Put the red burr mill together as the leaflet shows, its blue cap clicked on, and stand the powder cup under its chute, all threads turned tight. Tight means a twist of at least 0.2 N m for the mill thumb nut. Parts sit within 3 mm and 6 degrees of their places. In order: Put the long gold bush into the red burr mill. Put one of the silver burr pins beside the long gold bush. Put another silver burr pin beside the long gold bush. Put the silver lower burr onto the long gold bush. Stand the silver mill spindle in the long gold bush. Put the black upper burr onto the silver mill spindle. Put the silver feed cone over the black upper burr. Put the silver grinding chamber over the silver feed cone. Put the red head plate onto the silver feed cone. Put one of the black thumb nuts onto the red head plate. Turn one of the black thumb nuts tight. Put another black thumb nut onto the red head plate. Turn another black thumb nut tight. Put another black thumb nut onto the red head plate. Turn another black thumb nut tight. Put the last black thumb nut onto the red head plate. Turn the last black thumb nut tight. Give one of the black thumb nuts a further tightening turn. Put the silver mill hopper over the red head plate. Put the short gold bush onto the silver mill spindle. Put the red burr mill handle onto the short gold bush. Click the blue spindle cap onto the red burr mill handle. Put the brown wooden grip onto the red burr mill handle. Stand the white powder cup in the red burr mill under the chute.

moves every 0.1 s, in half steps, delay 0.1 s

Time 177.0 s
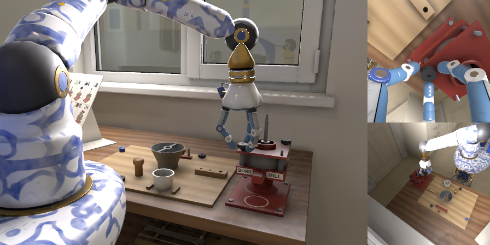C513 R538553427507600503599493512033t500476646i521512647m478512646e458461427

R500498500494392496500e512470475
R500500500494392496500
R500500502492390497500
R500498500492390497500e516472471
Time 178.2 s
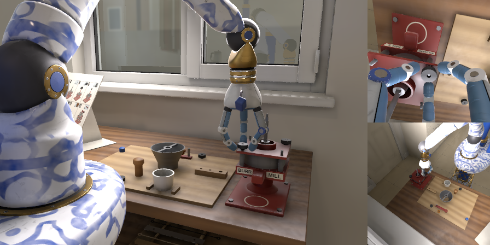C513 R538553427505600502415503553033t500476647i521512647m479512646e470445408

R500502500497478508500
Rt500505500i496498500m504498500
Rt500501500i498499500m502499500
Rt500505498i494496497m506497497
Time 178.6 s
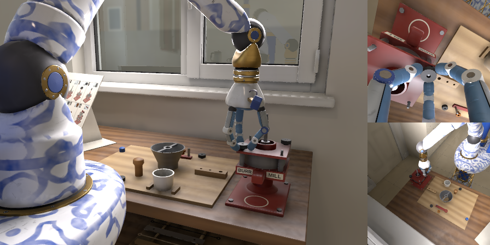C513 R538553427501600501410500544023t500481647i517510647m483510647e472446408

R500500500500500500500t500510496i488493494m512493494
R500500500500508500500t500513494i485491491m515491491
R500498500500550500500t500513493i484491491m516491491
R500498500500594500500t500512494m515491492e484516527
R500498500500614500500m514491492
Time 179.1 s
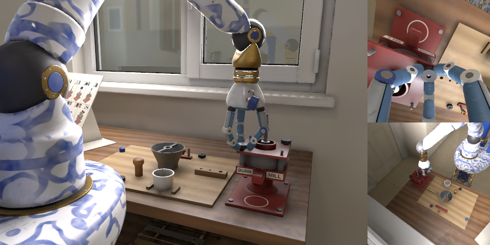C513 R538553427501600501424500565019t500483646i515509646m485510645e470448411

R500498500500620500500t500512494i484491491m515490491
R500498500500620500500e481526536
R500498500500620500500
R500498500500620500500e481530536
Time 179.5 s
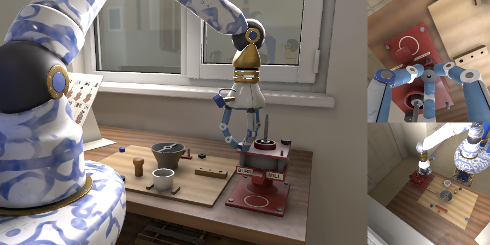C513 R538553427501600501503499600019t500483646i515508645m485509645e466453418

R500498500500620500500
R500498500500620500500
R500498500500620500500e486534531
R500498500500620500500i483492491m514489492
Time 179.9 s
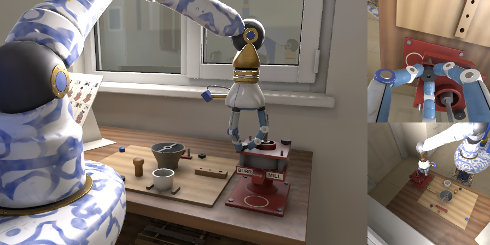C513 R538553427501600500580499560019t500483646i515508645m485509645e462460425

R500498500500620500500e486536529
R500498500502620500500
R500498500500618500500e490536525
R500498500500620500500
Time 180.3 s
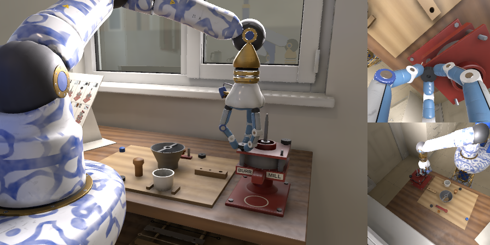C513 R538553427500600501597500475019t500483646i515509645m484508646e460467431

R500498500500620500500e492536521
R500498498500618500500i485492491m515491491
R500498500500620500500e493536519
R500498500500622500500
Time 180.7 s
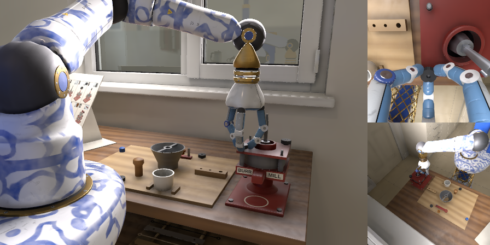C513 R538553427500600500541500409019t500483646i514509645m484509646e458475435

R500500500500620500500i486492492e495534516
R500500500500618500500
R500498500500620500500e497530512
R500498500500620500500
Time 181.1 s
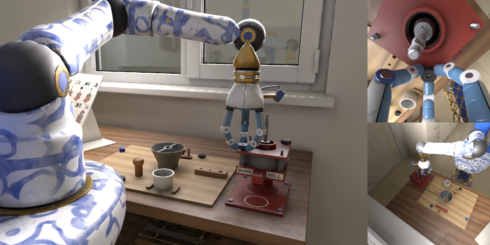C513 R538553427500600501455501411019t500483646i515509646m485509645e457482438

R500498500500622500500t500509496i488493494m511492494e499530510
R500498500500622500500t500503499i496498498m504497498
R500498500500610500500t500499500i500501500m499500500e498522506
R500498500502568496500t500499500i501501500m499501500
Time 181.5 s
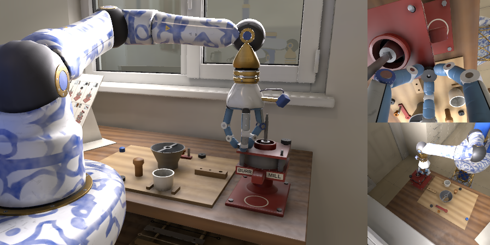C513 R537553427500600501402501480020t500482646i516509646m485510646e457487440

R500498500504516494500t500498500m498501500
R500498500501454492500t500498500i501501500m498501500e486490499
R500498498497406490500t500497500i502502500m497501500e484484497
R500500498495388492500i502502499
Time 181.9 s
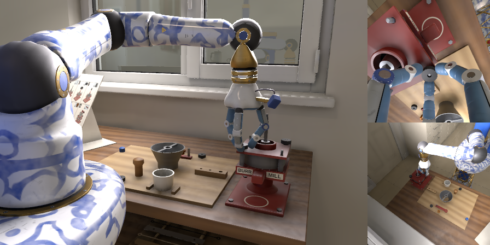C513 R538553427505600502403506475025t500480646i518511646m483511646e454486440

R498500500494382496500e499476492
R500500500494382496500t500498500i502501500m498501500
R500500500492382497500t500498500e499476492
R500498500492382497500t500498500i502500501
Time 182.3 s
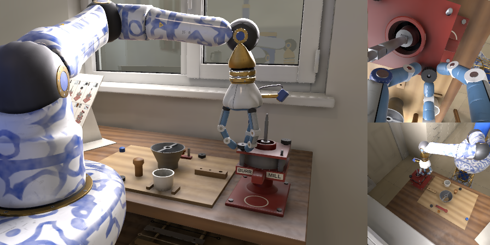C513 R538553427507600503457506410030t500477646i520512646m480512646e454480438

R500498500492380497500m499500501e501474490
R500498500494382496500
R500500500494382496500e503472486
R500500498492382497500
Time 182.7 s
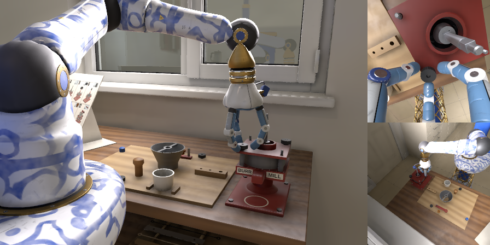C513 R538553427507600503543500410033t500476646i521512646m479512647e454474435

R500500498492384497500t500499500e505470484
R500498500492382497500
R500498500492382497500e509468481
R500498500492382497500
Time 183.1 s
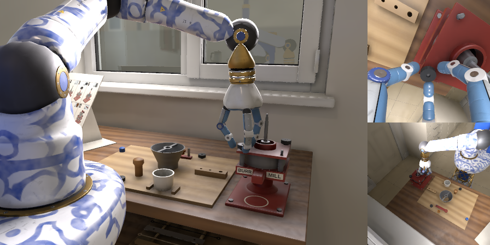C513 R538553427507600503597494476033t500475646i521512646m479512647e456467431

R500500500492382499500e510468477
R500500500492382499500
R500500500492384497500e512468475
R500498500494382496500
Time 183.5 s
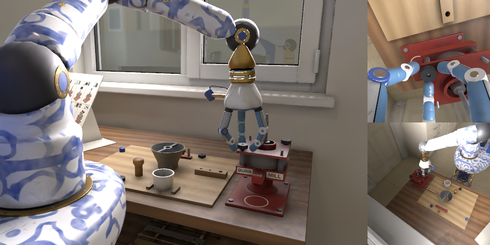C513 R538553427507600503580493560033t500475646i521512646m479512647e458459426

R500498500492384497500e514468473
R500498500492380497500
R500500500492380497500e516472469
R500500500492384497500
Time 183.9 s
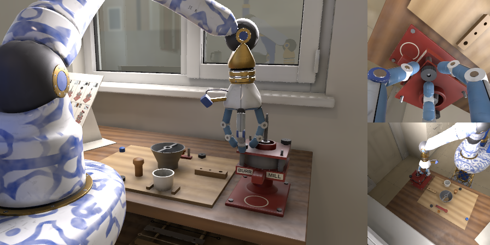C513 R538553427507600503503496600033t500475646i521512646m479512647e462452419

R500500500492384499500e518476471
R500498500492384501500
R500498500492390505500t500502500i498499500m503498499e526486474
R500500500494432506500t500504500i496498500m505497499
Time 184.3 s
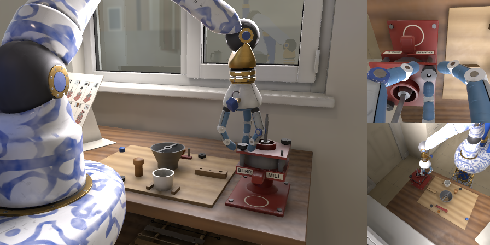C513 R538553427505600502426502567033t500475646i521512646m479512647e467448413

R500502500497476508500m505497500
Rt500504500i496498500m504498500
Rt500504500i496498500
Rt500504500m501500500
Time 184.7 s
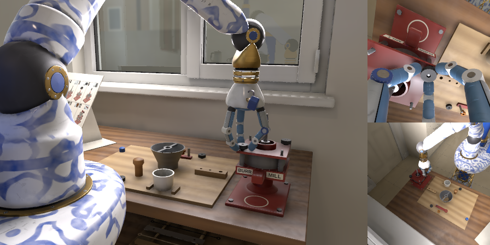C513 R538553427501600501413500550024t500479646i517510647m484509647e469449413

Rt500502499i495497498m506497498
R500500500500510500500t500507496i488493493m513493493
R500500500500550500500t500511494i484491490m517490490
R502500500500594500500t500510495i486492491m515491491e484520529
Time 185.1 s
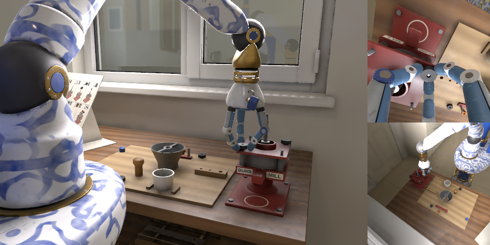C513 R538553427501600501418500557020t500481646i516508646m485509646e468450414

R502498500500616500500t500511495i484492491m516490491
R502498500500620500500t500513494i481490489m519488489e481528536
R502498498500620500500t500514493i480490488m519488488
R500498498500620500500e483532533
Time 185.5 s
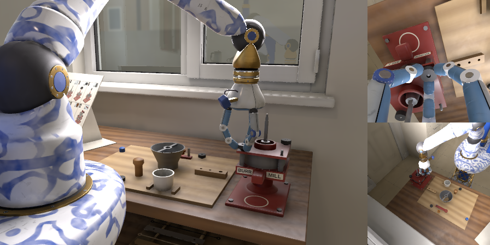C513 R538553427501600501488499599019t500482645i516508646m486509646e464455421

R500498498500618500500
R500498500500620500500e486534531
R500498500500620500500m518488488
R500498500500620500500e488536527
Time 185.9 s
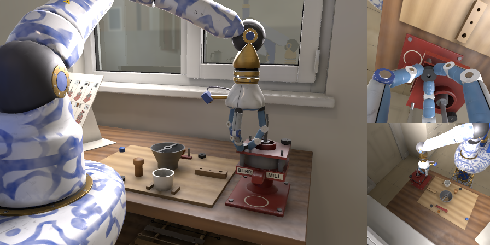C513 R538553427501600500570499571019t500482645i516508646m486508646e461462428

R500498500502620500500
R500498500500620500500i481491489e492536523
R500498500500618500500e492538523
R500498500500618500500
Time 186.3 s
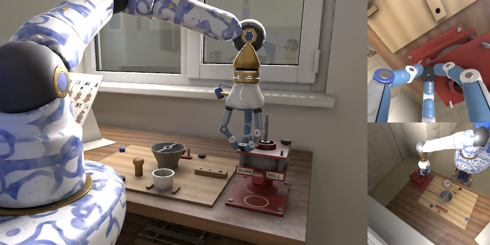C513 R538553427500600500600500490018t500482645i515508645m485508646e459470433

R500498500502620500500e493534519
R500498500500620500500
R500498500500620500500e495534516
R500498500500620500500
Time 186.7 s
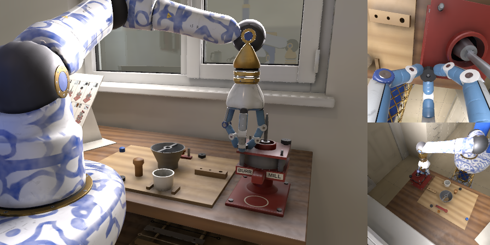C513 R538553427500600500554500416019t500482645i514509645m485508646e458478437

R500498500500620500500e497530512
R502498500500620500500
R502498500500620500500e497530510
R502498500500620500500
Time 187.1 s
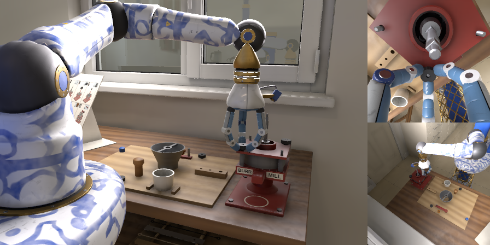C513 R537553427500600501469501405019t500482645i514509645m485508646e457484439

R502498500500620500500e499526508
R502498500500622500500t500510495i487492492m516491491
R502498500500622500500t500503499i495497498m505497498e497528508
R502498500500612500500t500499500i501500500m499500500
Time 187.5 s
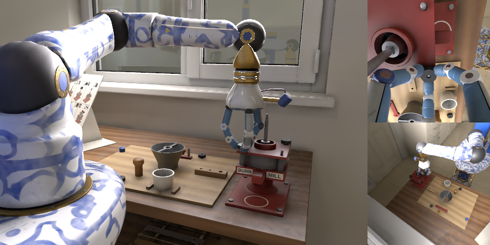C513 R537553427500600501406500466019t500483645i515509646m485509646e457490441

R502498500502568496500t500498500i500501500m498500500
R500498498501516492500t500498500i500501500m498500500
R498498498501454492500t500497500i500501499m498500499e482496501
R500498500499406492500i502501499m498500499
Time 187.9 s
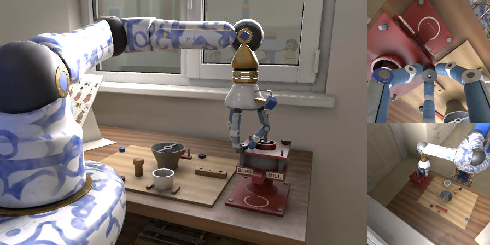C513 R538553427504600502400504500024t500480645i517511646m482510647e455491441

R500498500495386492500e492484497
R500500500494384494500
R500500500492384497500m499501500e500478494
R500500498492384497500t500498501i502501501m498502501
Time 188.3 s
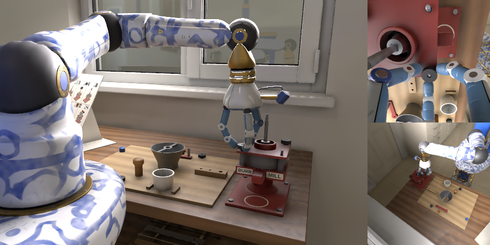C513 R538553427507600503433507426028t500478645i519511645m481510646e454486440

R500500498492384497500e501476492
R498498500492382497500t500498501e499478492
R500498500492382497500t500498500m499501500e501478492
R500500500494384496500i501500500
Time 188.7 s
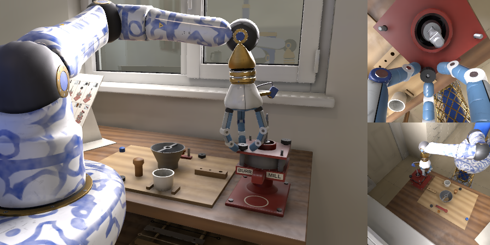C513 R538553427507600503515502401031t500477646i520512646m479512646e453481438

R500500500494384498500t500499500e503474490
R500500500492382497500
R500498500492382497500e505470486
R500498498492384497500
